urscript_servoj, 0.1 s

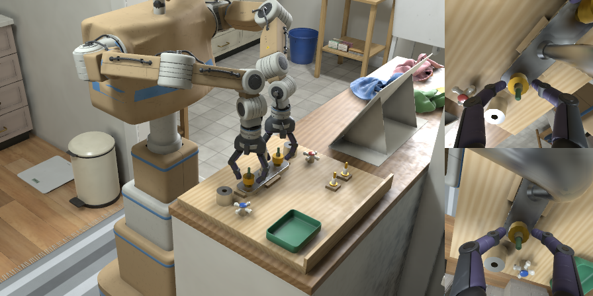R joints 100 -6 -114 61 -72 20 136, 450 -78 69, 0 0 -100, 93 37 0, 44, tips 0 -31 146, 0 30 147. L joints 108 -9 -131 69 -54 31 -144, 449 71 70, 0 0 -100, -72 -69 0, 44, tips 0 31 146, 0 -30 146. Torso joints 546. Base. Camera 1218 -1111 960, -55 65 -52, 76 65 0
servoj([1.7481, -0.0989, -1.9955, 1.0696, -1.2561, 0.3512, 2.3794]) # right
rq_move(166) # right
set_thumb([0.000, -0.031, 0.146]) # right
set_index([0.000, 0.030, 0.147]) # right
servoj([1.8887, -0.1586, -2.2798, 1.1964, -0.9385, 0.5358, -2.5202]) # left
rq_move(166) # left
set_thumb([0.000, 0.031, 0.146]) # left
set_index([0.000, -0.030, 0.146]) # left
set_torso([0.546])
set_base([0.000, 0.000, 0.0000])

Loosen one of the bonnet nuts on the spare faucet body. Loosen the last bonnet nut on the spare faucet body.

servoj([1.7488, -0.0952, -1.9928, 1.0775, -1.2565, 0.3476, 2.3820]) # right
servoj([1.8884, -0.1586, -2.2794, 1.1964, -0.9387, 0.5359, -2.5192]) # left
rq_move(165) # left
set_base([0.000, 0.000, -0.0001])
